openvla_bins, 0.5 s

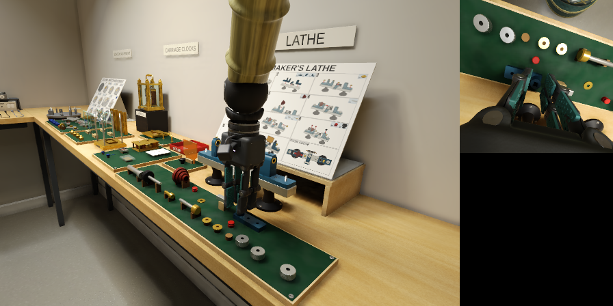R 23 102 569, -3 96 28, -69 -23 69, 27. Base. Camera 305, 3 -96 -29

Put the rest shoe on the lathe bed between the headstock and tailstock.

128 134 130 129 128 127 0 128 128 128
